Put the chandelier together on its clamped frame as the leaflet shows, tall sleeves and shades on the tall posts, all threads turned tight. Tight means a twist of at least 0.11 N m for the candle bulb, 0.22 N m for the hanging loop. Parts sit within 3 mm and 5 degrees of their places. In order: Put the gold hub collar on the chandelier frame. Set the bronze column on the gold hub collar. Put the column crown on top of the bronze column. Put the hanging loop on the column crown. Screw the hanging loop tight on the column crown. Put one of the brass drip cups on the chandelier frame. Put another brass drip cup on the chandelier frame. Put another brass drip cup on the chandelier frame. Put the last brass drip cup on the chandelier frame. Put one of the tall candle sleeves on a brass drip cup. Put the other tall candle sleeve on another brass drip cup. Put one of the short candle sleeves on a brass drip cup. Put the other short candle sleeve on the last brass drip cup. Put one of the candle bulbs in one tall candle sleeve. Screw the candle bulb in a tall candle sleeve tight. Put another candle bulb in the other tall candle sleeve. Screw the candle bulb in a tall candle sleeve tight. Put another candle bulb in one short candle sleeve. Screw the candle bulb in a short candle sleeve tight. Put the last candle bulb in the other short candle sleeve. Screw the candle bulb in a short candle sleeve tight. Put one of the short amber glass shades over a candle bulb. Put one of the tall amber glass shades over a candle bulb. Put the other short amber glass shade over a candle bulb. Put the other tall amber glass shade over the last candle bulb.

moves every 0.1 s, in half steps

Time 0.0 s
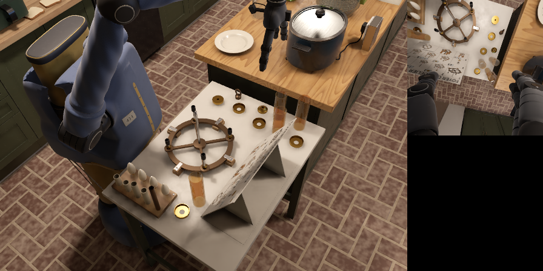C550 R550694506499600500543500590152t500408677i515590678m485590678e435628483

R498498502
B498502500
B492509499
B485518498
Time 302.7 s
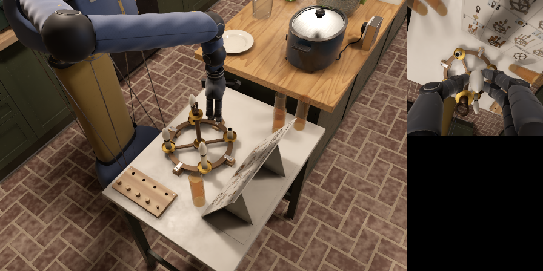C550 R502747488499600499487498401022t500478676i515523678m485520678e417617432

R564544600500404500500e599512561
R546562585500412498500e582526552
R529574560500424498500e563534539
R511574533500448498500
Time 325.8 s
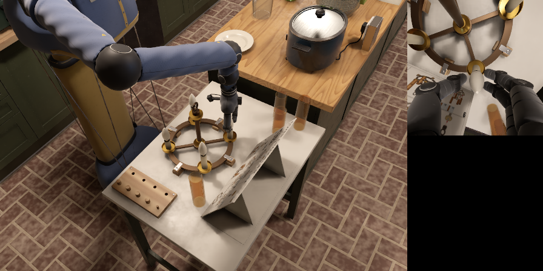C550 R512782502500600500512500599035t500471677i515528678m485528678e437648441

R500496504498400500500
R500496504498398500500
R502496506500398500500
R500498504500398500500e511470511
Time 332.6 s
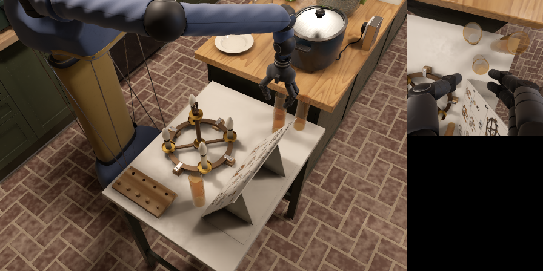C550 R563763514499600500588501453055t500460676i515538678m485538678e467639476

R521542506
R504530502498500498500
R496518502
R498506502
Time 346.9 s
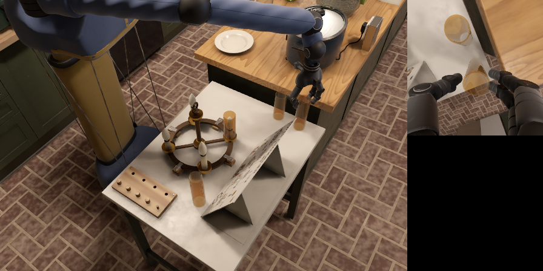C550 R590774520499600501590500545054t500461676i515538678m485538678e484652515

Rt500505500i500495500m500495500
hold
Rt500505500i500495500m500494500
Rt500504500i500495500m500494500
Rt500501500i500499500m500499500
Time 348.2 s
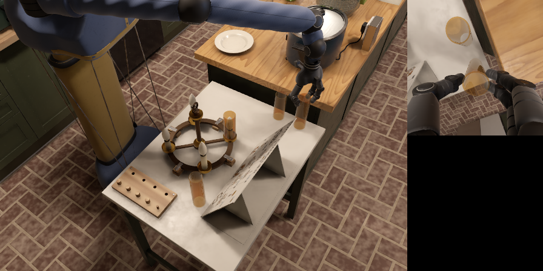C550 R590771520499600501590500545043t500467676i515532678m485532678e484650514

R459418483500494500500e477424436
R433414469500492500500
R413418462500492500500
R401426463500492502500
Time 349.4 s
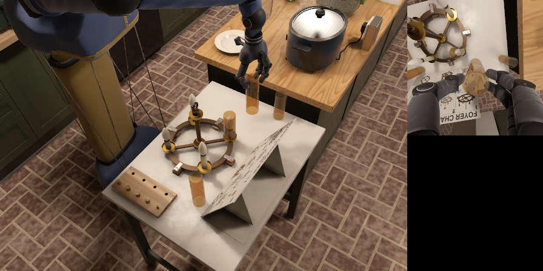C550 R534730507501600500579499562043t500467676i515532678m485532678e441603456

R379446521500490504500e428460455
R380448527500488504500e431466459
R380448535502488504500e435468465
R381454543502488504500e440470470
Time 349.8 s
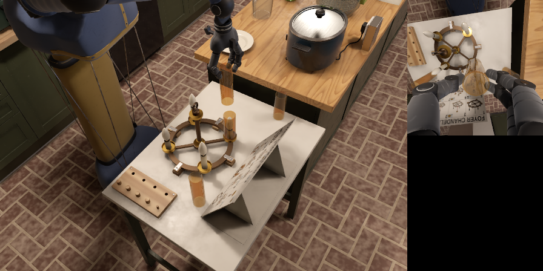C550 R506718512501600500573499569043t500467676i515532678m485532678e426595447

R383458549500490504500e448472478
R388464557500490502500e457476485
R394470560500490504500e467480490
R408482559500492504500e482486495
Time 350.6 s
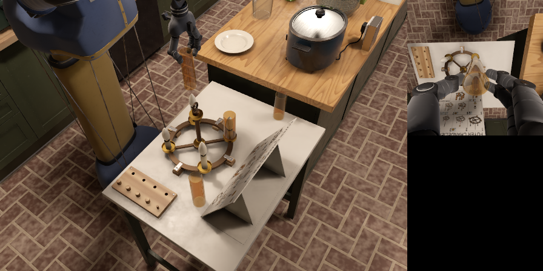C550 R473714530500600500565500576043t500467676i515532678m485532678e418589445

R498526502
R498510504
hold
hold
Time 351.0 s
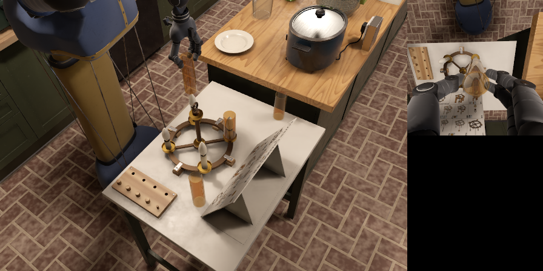C550 R473718530500600501565500576043t500467676i515532678m485532678e420592444

hold
hold
hold
R498498502
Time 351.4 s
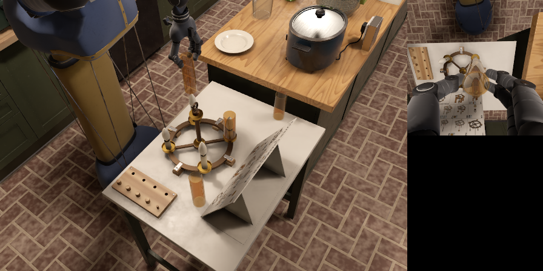C550 R473718530500600501565500576043t500467676i515532678m485532678e420592445

hold
hold
R500496506
hold
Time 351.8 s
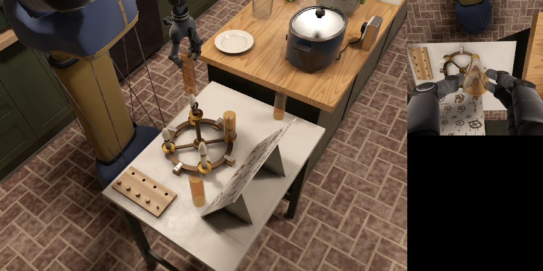C550 R473718530500600501565500576043t500467676i515532678m485532678e420592444

hold
hold
R500518502
R502542500500498502500
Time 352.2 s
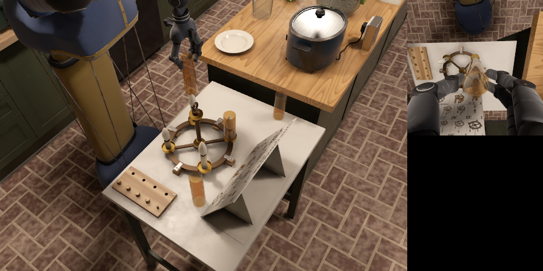C550 R473719530500600501565500576043t500467676i515532678m485532678e420593444

R502572500e525552490
R502588502500500500500e531562492
R500598504e533570491
R498598504e531572492
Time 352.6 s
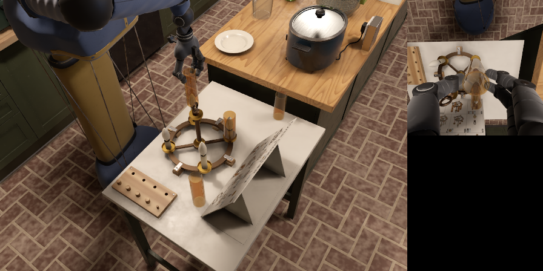C550 R473740530498600501565500576043t500467676i515532678m485532678e428605444

R498590504e527572492
R496580502e521564492
R498564502e514550493
R498548502e508538493
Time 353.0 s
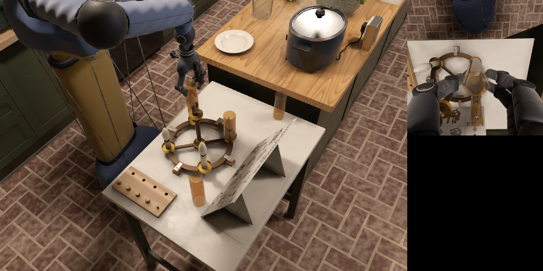C550 R473756530498600501565500576043t500467676i515532678m485532678e434618444

R498528504
R498514504
hold
hold
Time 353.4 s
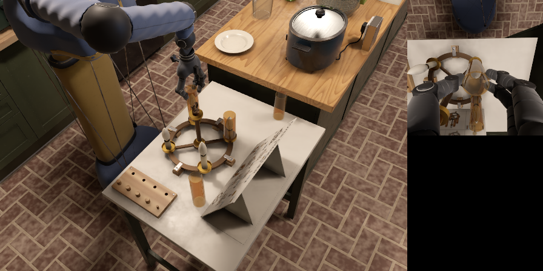C550 R473760530499600501565500576043t500467676i515532678m485532678e435621444

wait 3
R500496504
hold
hold
R500496502
hold
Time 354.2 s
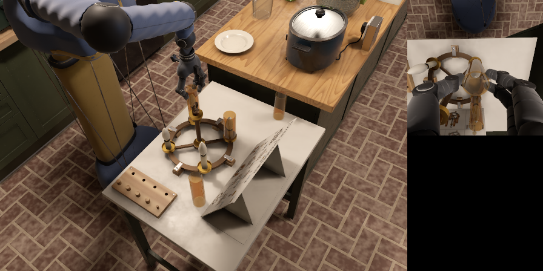C550 R473760530499600501565500576043t500467676i515532678m485532678e435621444

hold
R498502502
R498506502
R498508504
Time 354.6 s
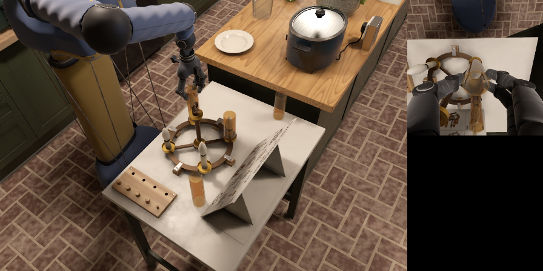C550 R473761530499600501565500576043t500467676i515532678m485532678e435622444

R498508504
R498510504
R500510502
R500508502
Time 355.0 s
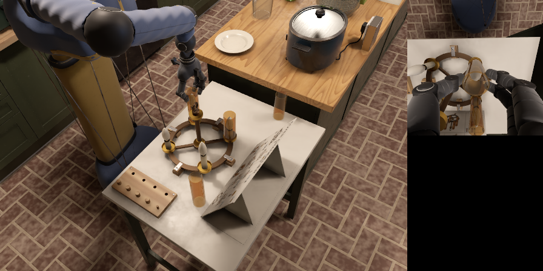C550 R473763530499600501565500576043t500467676i515532678m485532678e436624444

R500508502
R498508504
R498506504
R498496502
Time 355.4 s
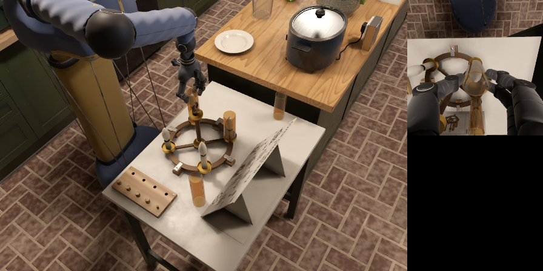C550 R473765530499600501565500576042t500467676i515532678m485532678e437625444

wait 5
R500498504t500508498i500494499m500494499
Rt500503500i500498500m500498500
Rt500499500i500501500m500501500
Rt500498500i500502500m500502500
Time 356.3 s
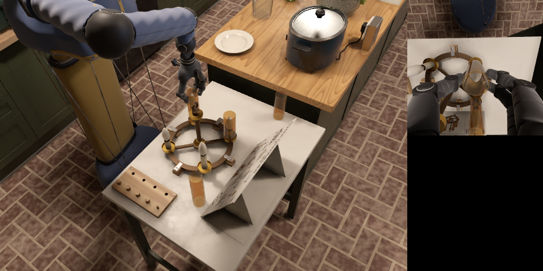C550 R473765530499600501565500576044t500466677i515533678m485533678e436625444

Rt500497500i500503500m500503500
Rt500496500i500504500m500504500
hold
hold
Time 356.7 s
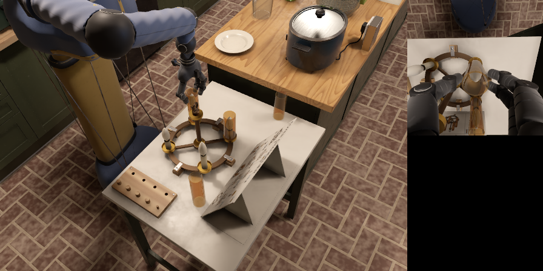C550 R473765530499600501565500576053t500461677i515537678m485537678e436625444

R498494504
R498476504i500501500m500501500
R498454502
R500432502500498500500
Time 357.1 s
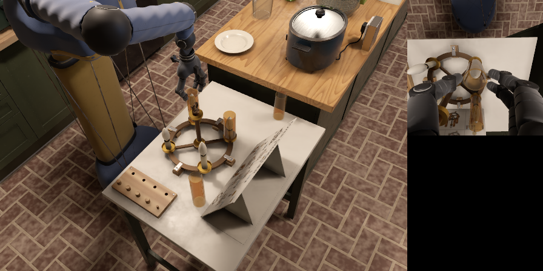C550 R473760530499600501565500576054t500461677i515538678m485538678e435622443

R504420504500496502500e478444500
R537426507500488502500e493444513
R571442509498480500500
R603466510498472500500
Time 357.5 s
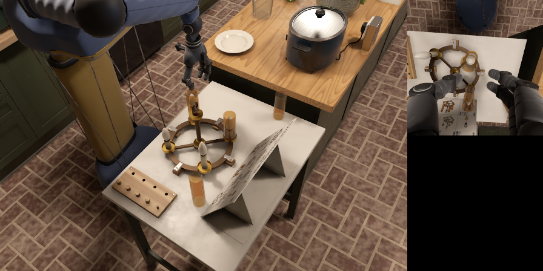C550 R483745531499600500556500583054t500461677i515538678m485538678e434611446

R619484513500468500500e548492547
R625500513500466500500e556500552
R623508513500464498500e558506556
R621514513500464496500e558514558
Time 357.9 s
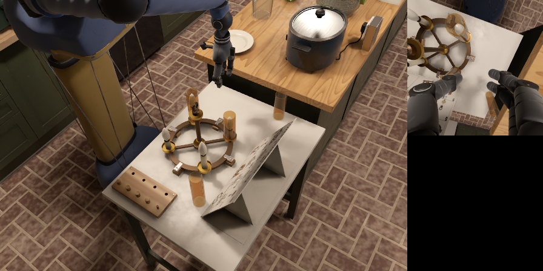C550 R510746533498600501533500594054t500461677i515538678m485538678e446610458

R621518511498462496500e559516562
R621522511498462496500e561520568
R621526511500462496500e561524570
R621530511500464496500e560528572
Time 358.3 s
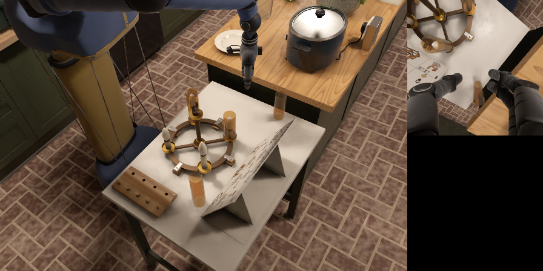C550 R535751535498600501506500600054t500461677i515538678m485538678e459613472

R621534511500464496500e562536580
R617538511498466496500e561540586
R613540512498466496500e559546590
R599544511500470496500e552552582
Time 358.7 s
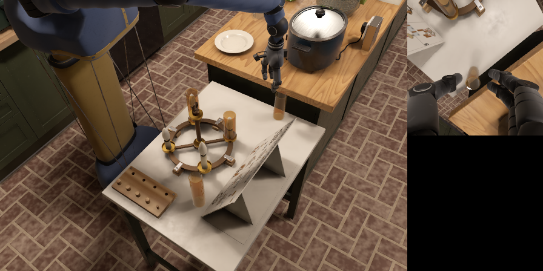C550 R560759537498600501481499598054t500461677i515538678m485538678e471621490

R581544508500476496500e543554571
R552544504498484496500
R528540504498490496500e518552523
R508530503e508546503
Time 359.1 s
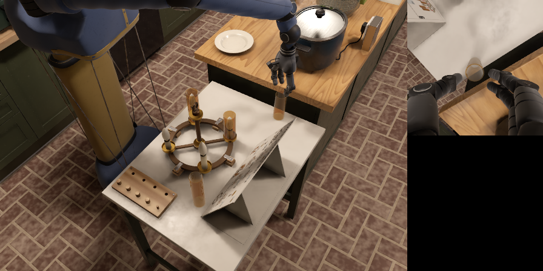C550 R570768538499600500471499596054t500461677i515538678m485538678e478630501

R500518500e504538496
R496508500
hold
hold
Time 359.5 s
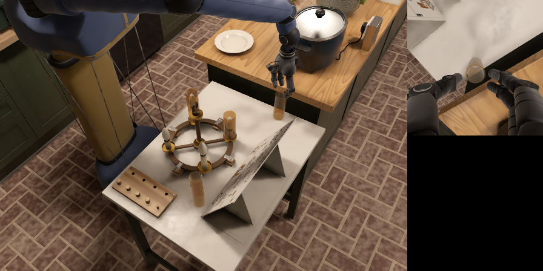C550 R570770537500600500471500596054t500461677i515538678m485538678e478634500

hold
R498518500
R496540498
R496552498
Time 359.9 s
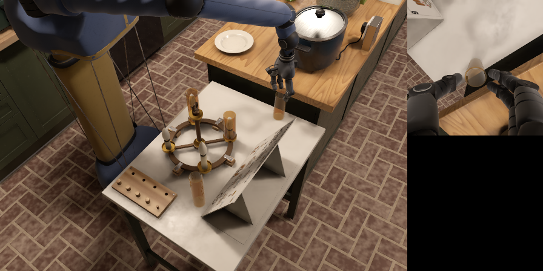C550 R570776537500600500471500596054t500461677i515538678m485538678e478637500

R498548500
R498534502
R496520504
R498504502
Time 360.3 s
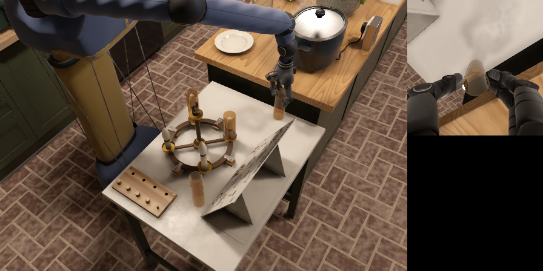C550 R570783537500600500471500596054t500461677i515538678m485538678e479642500

R498500502
hold
hold
Rt500505500i500495500m500494500
hold
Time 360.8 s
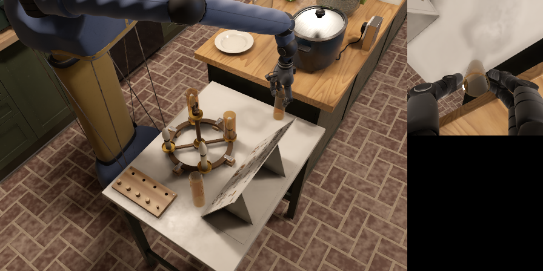C550 R570783537500600500471500596049t500463677i515536678m485535678e479643500

Rt500505500i500495500m500494500
Rt500505500i500495500m500499500
Rt500499500i500495500
Rt500502499i500499499m500497499
Rt500506499i500496499m500493499
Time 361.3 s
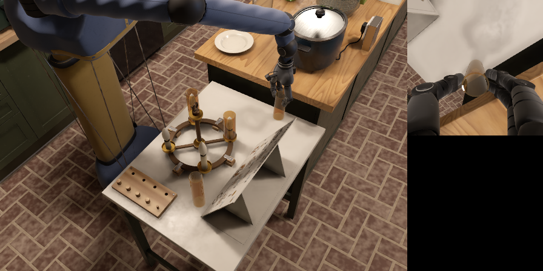C550 R570783537500600500471500596045t500465677i515532678m485533678e479643500

Rt500511497i500494498m500491498
Rt500512497i500492498m500491498
R500494502m500490498
R498482502
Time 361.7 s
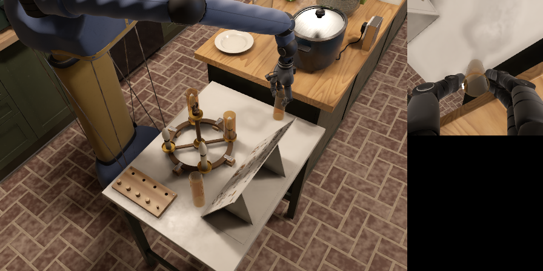C550 R570783537500600500471500596043t500467676i515531678m485533678e479643500

R498460502
R486432505e493458492
R467406509e482432475
R439394513e471420458
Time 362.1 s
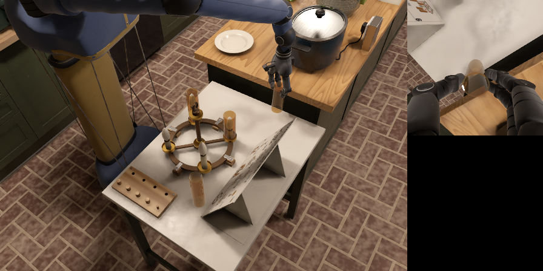C550 R567771538500600500471500596043t500467676i515531678m485533678e476633496

R417400510e460420445
R400410509
R392420506
R388426500
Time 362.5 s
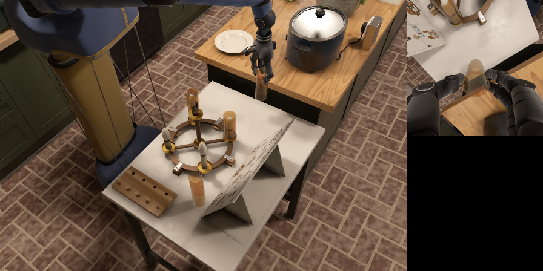C550 R545750539502600500471501596043t500467676i515531678m485533678e466616482

R385432497500498504500e441446434
R383434491e437448437
R381438485e433452437
R380442481e427458431
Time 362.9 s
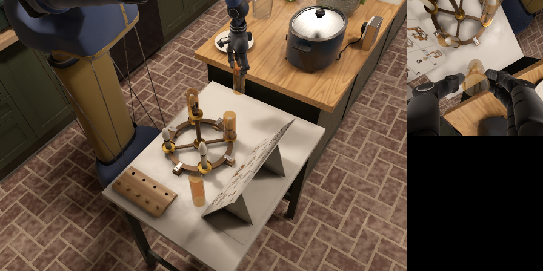C550 R520736536502600499470501595043t500467676i515531678m485533678e452604468

R382446475502498504500e423460434
R381450469e417464434
R381452463e413468434
R382456457e407474433
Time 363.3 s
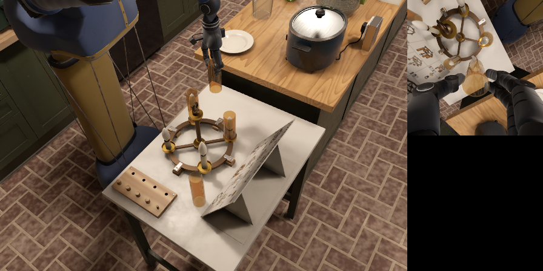C550 R496726528501600500469500595043t500467676i515531678m485533678e434595454

R384458451500500502500e399478431
R386464444e391484432
R387468440500498502500e385490432
R389476432e379498435
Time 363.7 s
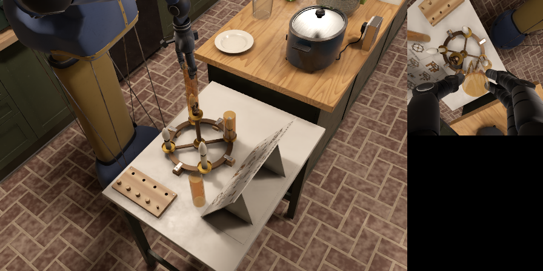C550 R472719516502600501468500595043t500467676i515531678m485533678e411590440

R392482426e373508435
R396496420e369522436
R401508415e367536438
R418532424e390548446
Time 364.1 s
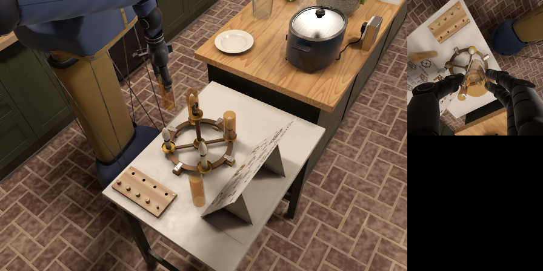C550 R453719500502600501468500595043t500467676i515531678m485533678e383594426

R441554440e429558459
R467566464e470554472
R487562487498498502500
R498546500
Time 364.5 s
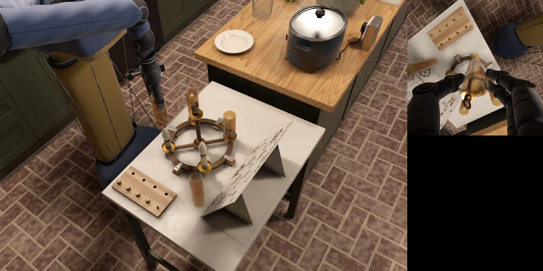C550 R445733491500600501467499594043t500467676i515531678m485533678e375604420

R498526504
R498510502
hold
hold
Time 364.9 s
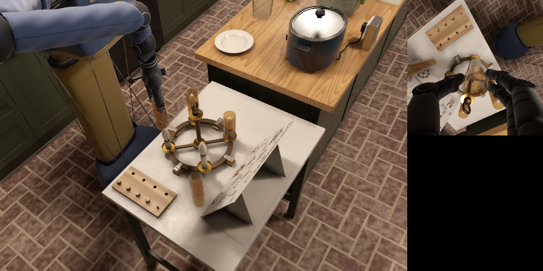C550 R445736491501600501467500594043t500467676i515531678m485533678e377606420

hold
R500496504
hold
hold
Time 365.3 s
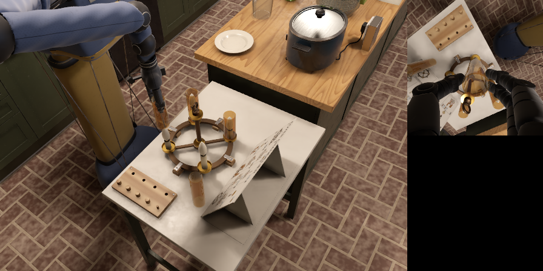C550 R445736491501600501467500594043t500467676i515531678m485533678e377606420

R498518504
R500544504e514530493
R500574502e525546492
R502592502e529560490
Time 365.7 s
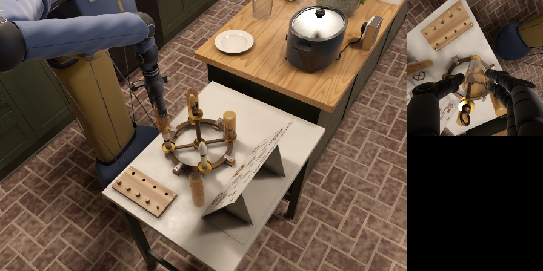C550 R445747491500600500467500595043t500467676i515531678m485533678e381611419

R500594504500500500500e527566490
R498586502e519564489
R496568502e505570486
R496550504e489574481
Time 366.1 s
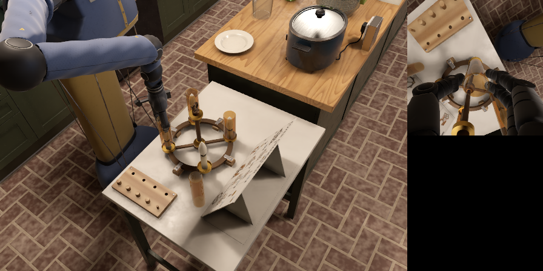C550 R445765491500600501467499595043t500467676i515531678m485533678e388624417

R498532504e483562483
R498516502e485540489
Re487520493
hold
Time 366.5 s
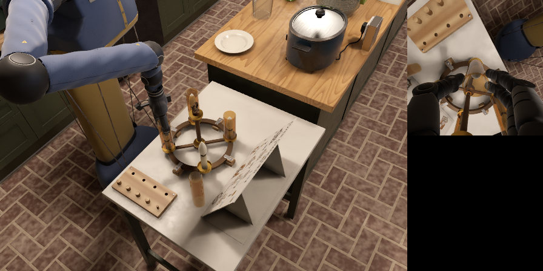C550 R445768491500600501467499595043t500467676i515531678m485533678e386633416

hold
hold
R498498504
R498502504
R498506502
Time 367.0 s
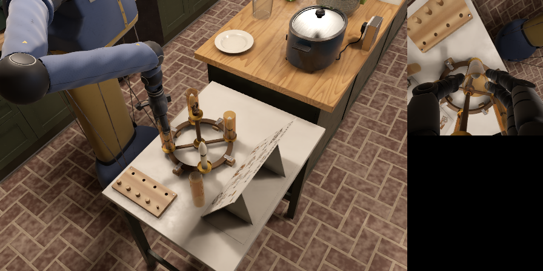C550 R445769492500600501467499595043t500467676i515531678m485533678e387634416

R500508502
R500508502
R498508504
R498508504
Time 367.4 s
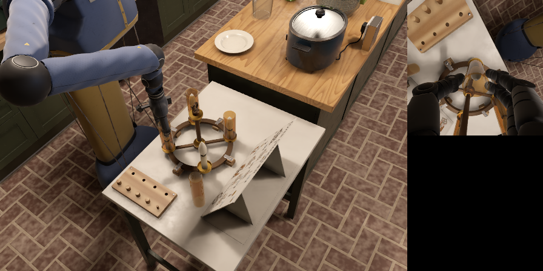C550 R445771491500600501467500595043t500467676i515531678m485533678e387635415

R498510504
R500508502
R500508502
R500506504
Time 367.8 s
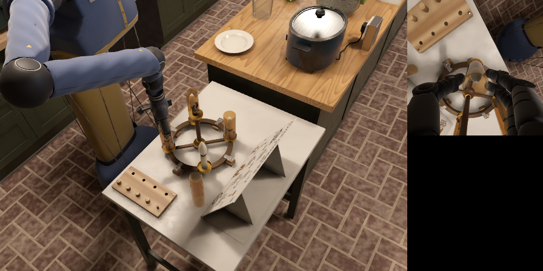C550 R445773491500600501467499595043t500467676i515531678m485533678e388637415

R498502504
R498496502
hold
hold
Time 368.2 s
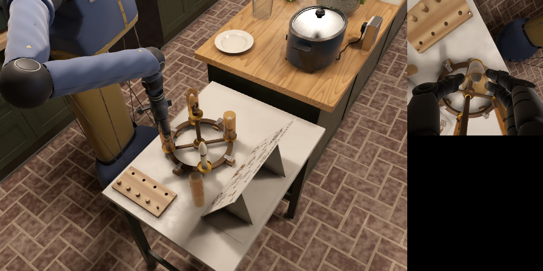C550 R445774491500600501467499595043t500467676i515531678m485533678e387637415

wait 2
R500498504
Rt500505499i500496500m500495499
Rt500499500i500499500m500499500
Rt500499500i500501500m500502500
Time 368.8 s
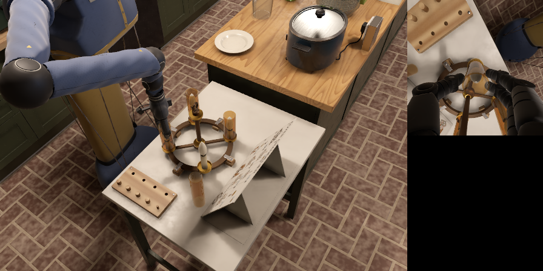C550 R445774491500600501467499595045t500465676i515532678m485533679e387637415

Rt500498500i500503500m500503500
Rt500497500i500504500m500504500
R498498504t500496500i500504500m500504500
hold
Ri500502500
